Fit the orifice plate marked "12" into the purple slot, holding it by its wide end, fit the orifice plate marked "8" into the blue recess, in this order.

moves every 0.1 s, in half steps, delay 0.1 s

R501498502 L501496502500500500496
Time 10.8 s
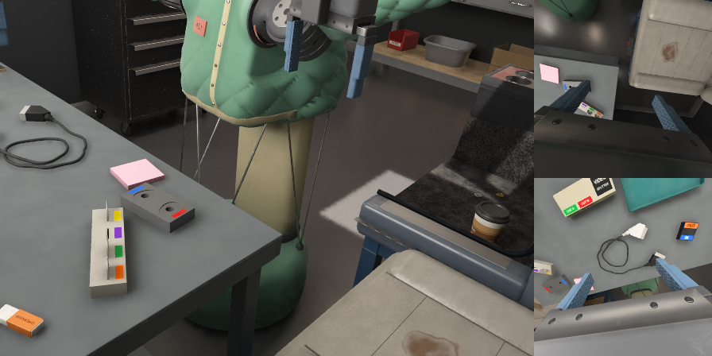C530 R379569474500600500432500573110e322532585 L522559421500600500568500427110e629503490

L497498503500504500500
L491504504500508500489
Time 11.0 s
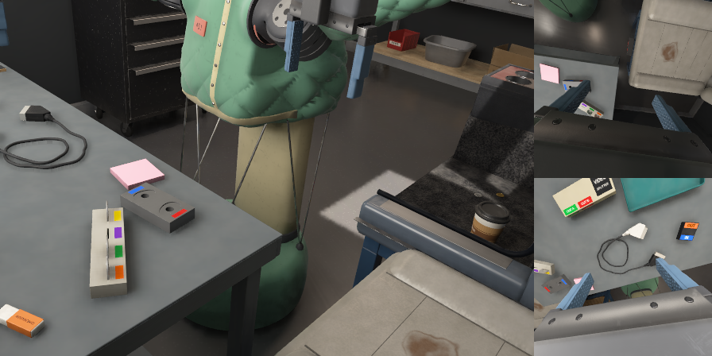C530 R380570474500600500432500573110e322532585 L522559421500600500568500427106e629503490

R499496504 L485510502500514500500
L481512501500520500490
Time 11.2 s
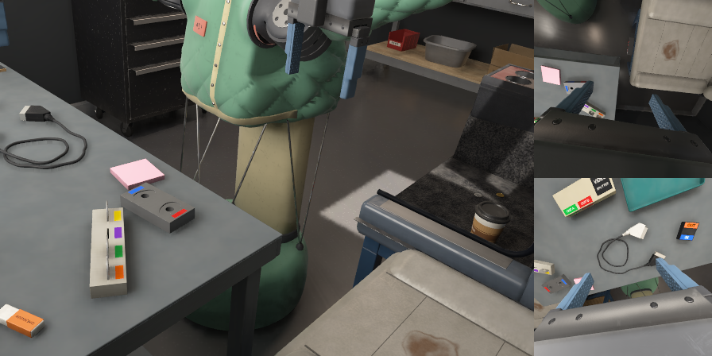C530 R380570474500600500432500573110e322532585 L521560421500600500565500424099e628503489

L475516501500526500500
L470520502500532500489
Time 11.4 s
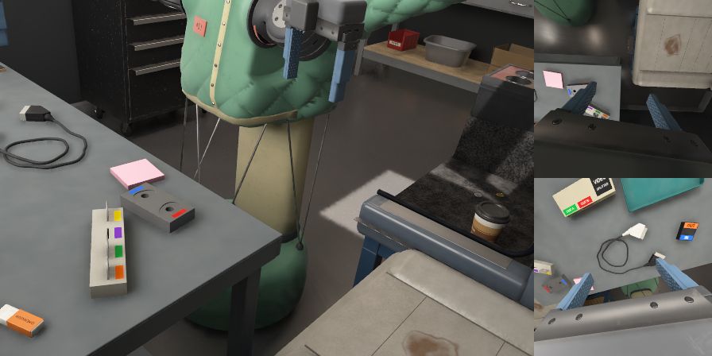C530 R379569474500600500432500573110e322532585 L519561420500600500559500419089e628505486

L466524501500536500500
L465524499498536501489
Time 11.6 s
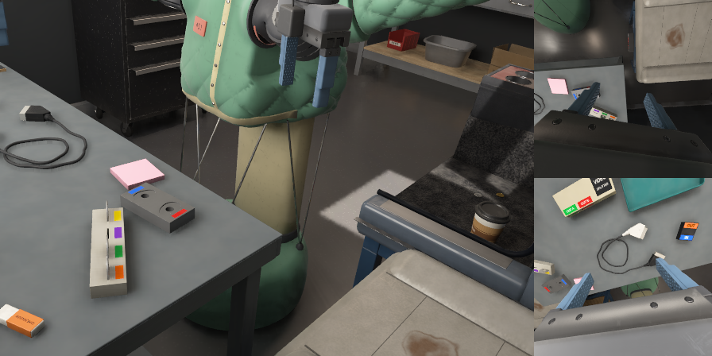C530 R379569474500600500432500573110e322532585 L515564420500600501548500412078e627509482

L465524500498536501500
L465522500500536500490
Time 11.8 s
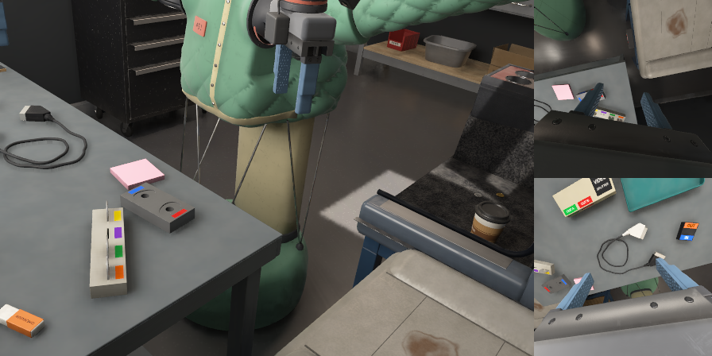C530 R379570474500600500432500573110e322532585 L512567419500600500535500406067e626512476

L465524500500536500500
L465524500500536500489e474540445
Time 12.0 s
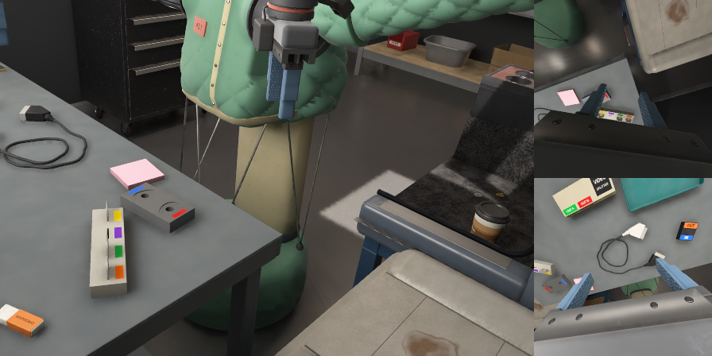C530 R379569474500600500432500573110e322532586 L508570419500600500522500403057e624517471

L465526500500536500500
L465524500500536500489
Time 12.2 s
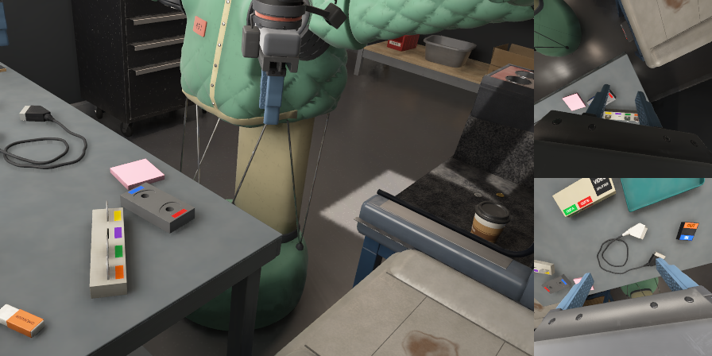C530 R379569474500600500432500573110e322532585 L504573419500600500509500400046e622520466

L466524501500536500500
L466524501500538500495
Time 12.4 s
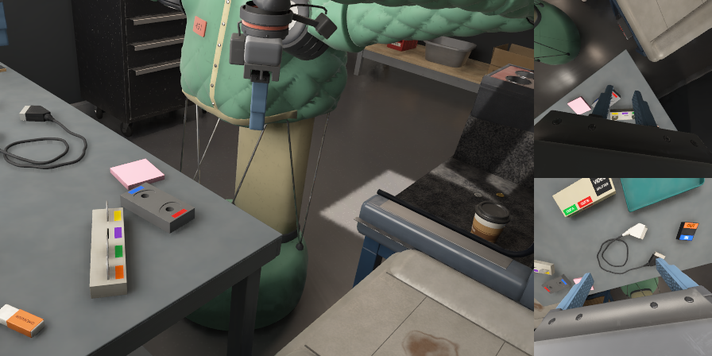C530 R379569474500600500432500573110e322532585 L500576418500600500495500400035e620524461

L466524501499536502500
L465524500499536502500
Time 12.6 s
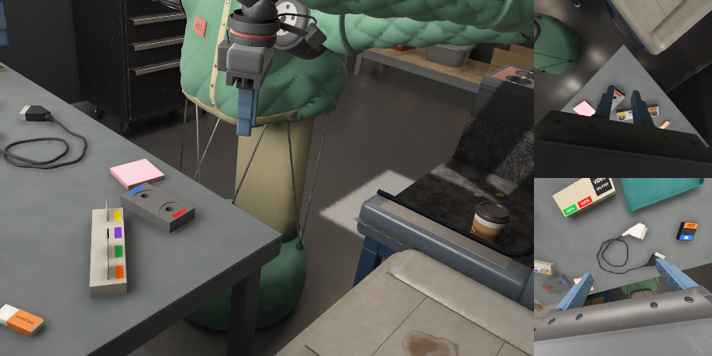C530 R379569474500600500432500573110e322532585 L496579418500600500481501402030e617529457

L465524500500536500500
L465526500500536500500
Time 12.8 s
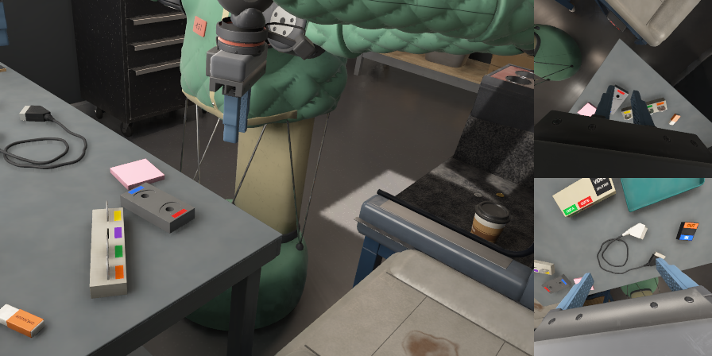C530 R379569474500600500432500573110e322532586 L492582418500600500468500405030e615534452

L466526501500536500500
L466524501499536502500
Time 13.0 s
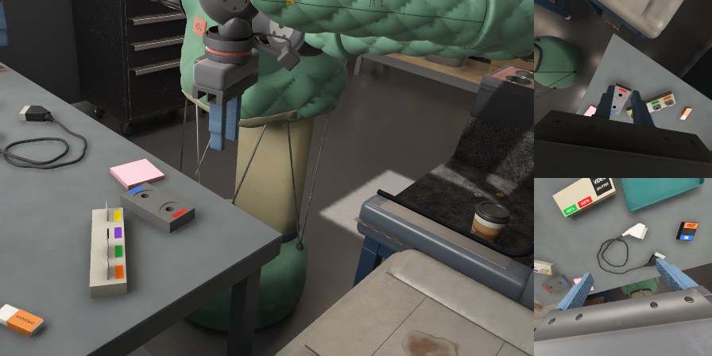C530 R379570474500600500432500573110e322532586 L488585418501600501456501410030e611535449

L465524500499538502500
L465528500498538501497
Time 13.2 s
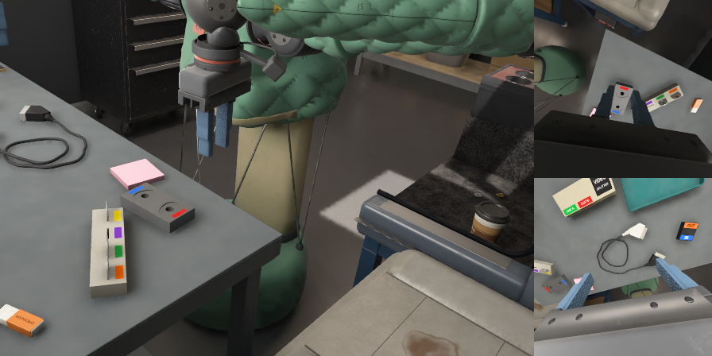C530 R379569474500600500432500573110e322532586 L485588417500600501444501417030e608533447

L466532501498536499500
L466534501500536500494
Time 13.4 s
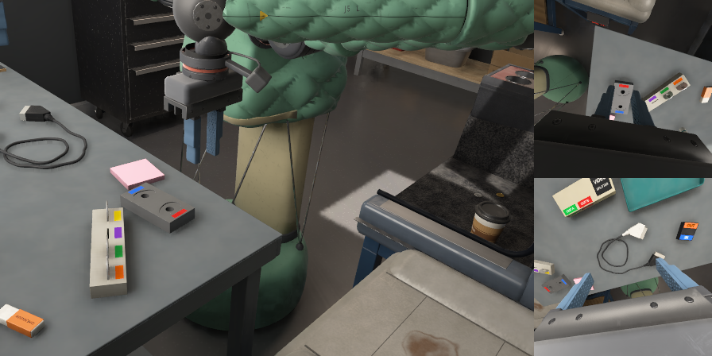C530 R379569474500600500432500573110e322532586 L481592417501600500433500426028e605530445

L465538499499536502500
L467540499499536502500
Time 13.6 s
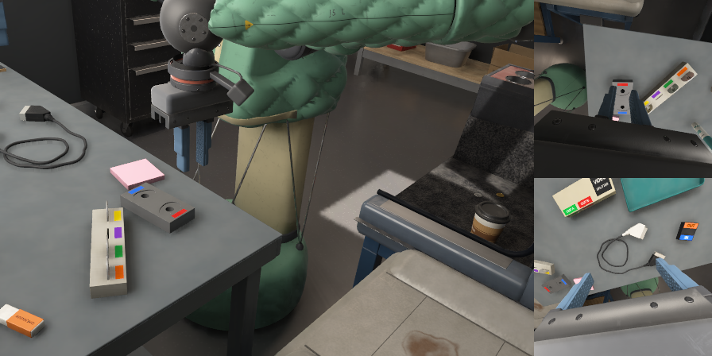C530 R379569474500600500432500573110e322532586 L477596417501600500423501436024e600527443

L466542501499536502500
L466542501500534500500
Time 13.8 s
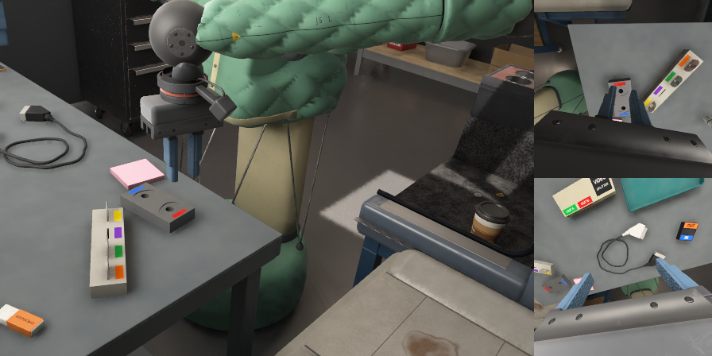C530 R379569474500600500432500573110e322532585 L473601416500600500415500447024e596525441

L470540502500530500500
L473534501499528502497
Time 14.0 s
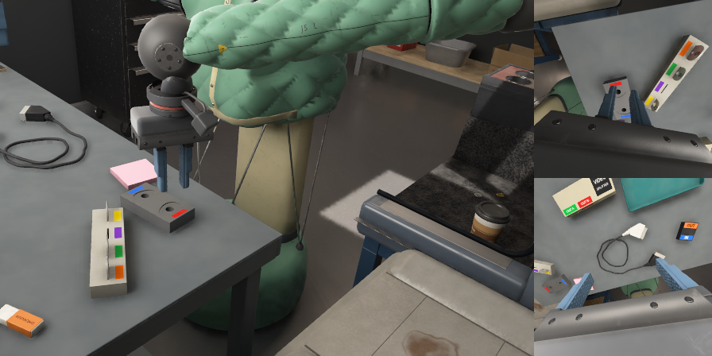C530 R379569474500600500432500573110e322532586 L469606416501600500409501458024e592522439

L481524501499522502497
L487518501499516502497
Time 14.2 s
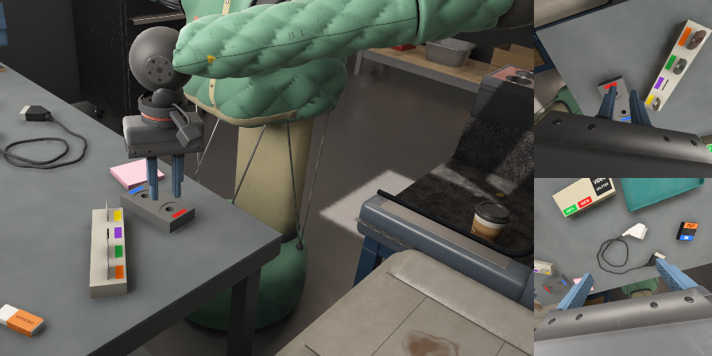C530 R379570474500600500432500573110e322532585 L467610416500600500406500467024e588521437

L491508502499508502497
hold
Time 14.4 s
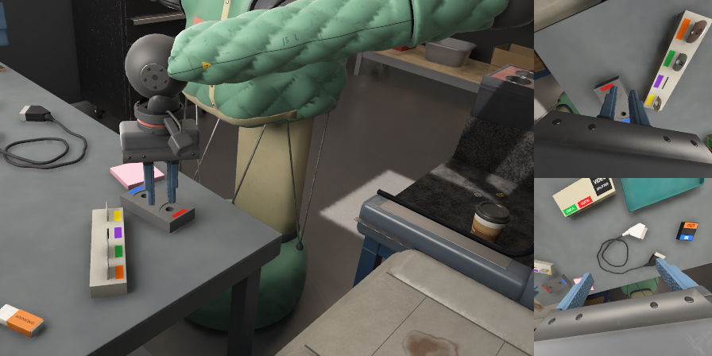C530 R379569474500600500432500573110e322532585 L465612416500600500404500472021e586521436

hold
L501498502500500500500
hold
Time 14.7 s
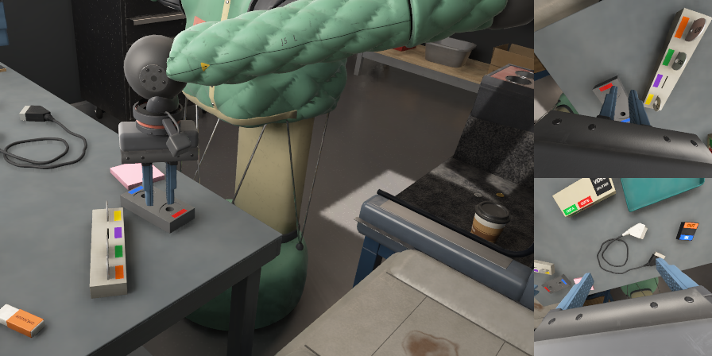C530 R379569474500600500432500573110e322532586 L465612416500600500404500472021e585521436

hold
hold
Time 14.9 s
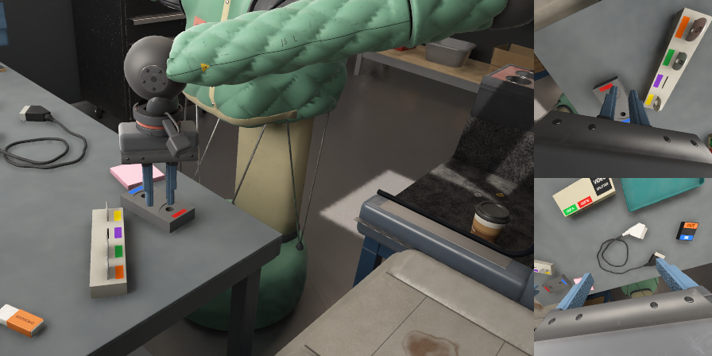C530 R379569474500600500432500573110e322532586 L465612415500600500404500472021e585521436

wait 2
L501494504
L503492505
hold
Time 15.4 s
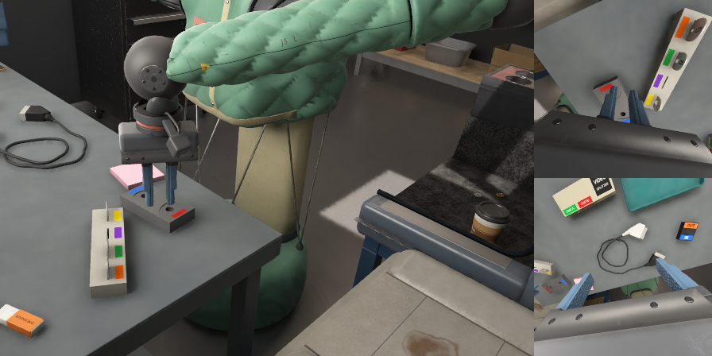C530 R379569474500600500432500573110e322532586 L465612416500600500404500472021e585521436

hold
hold
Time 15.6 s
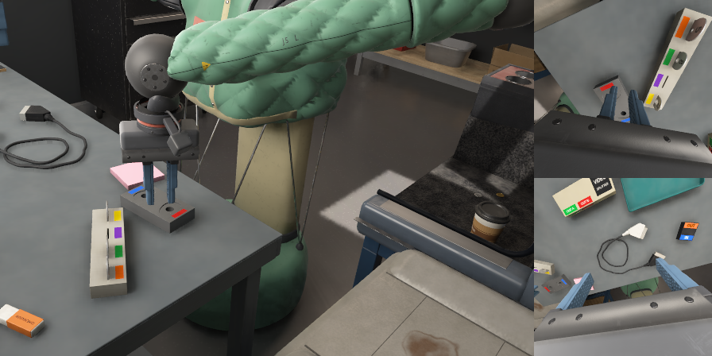C530 R379569474500600500432500573110e322532585 L465612416500600500404500472021e586521436

L487494503
L470490504
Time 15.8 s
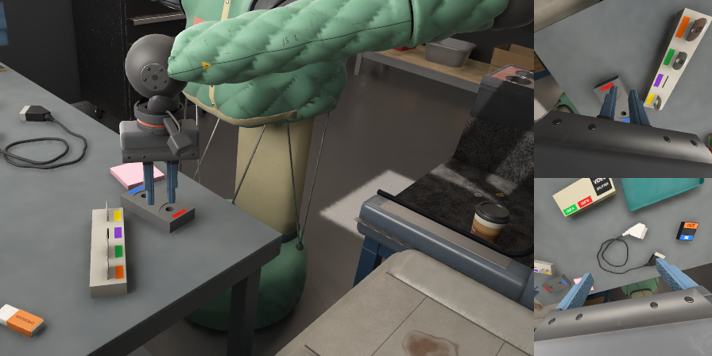C530 R379569474500600500432500573110e322532585 L465612416500600500404500472021e586521436

L453490504500502500500
L441490504
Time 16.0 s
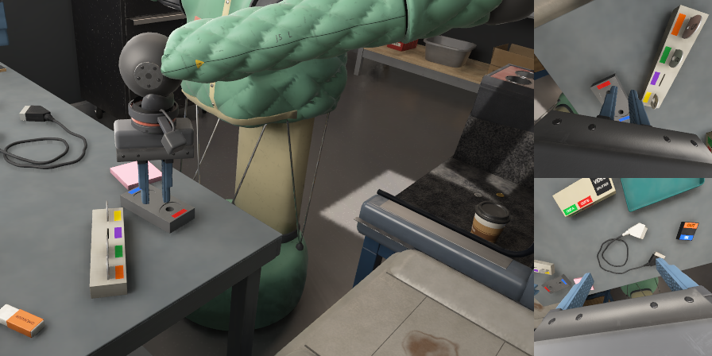C530 R379569474500600500432500573110e322532586 L462611416500600500404500472021e582518435

L437492503
L439496504
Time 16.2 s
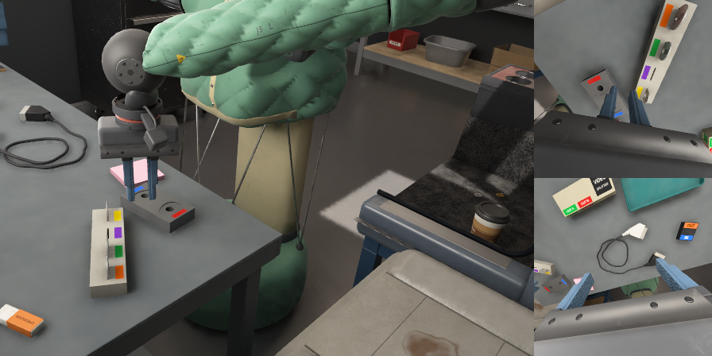C530 R379569474500600500432500573110e322532586 L456610416500600500404500473021e575514434

L449498503
L466498503
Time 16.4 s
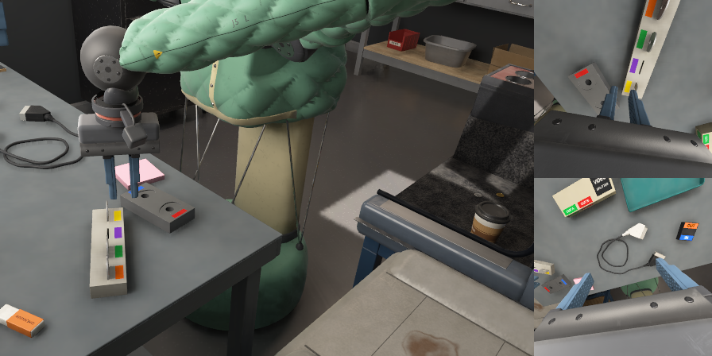C530 R379570474500600500432500573110e322532585 L449610416500600500404500473021e567510433

L482496503
R501496502
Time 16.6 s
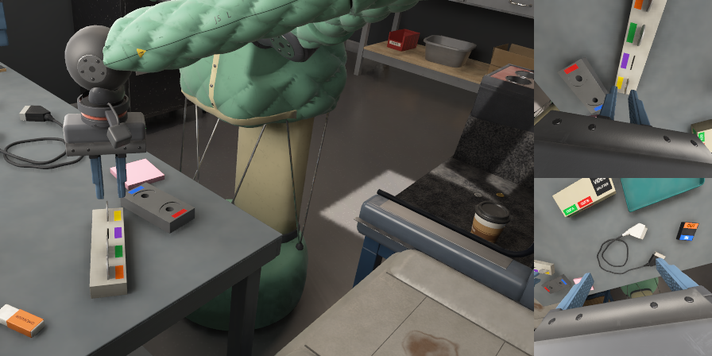C530 R379570474500600500432500573110e322532585 L445611416500600500404500473021e563509432

hold
R501498502
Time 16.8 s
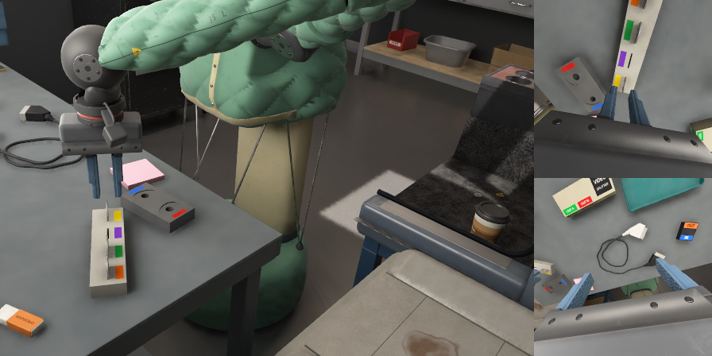C530 R379569474500600500432500573110e322532585 L444610416500600500404500473021e562508432

hold
L499498502
hold
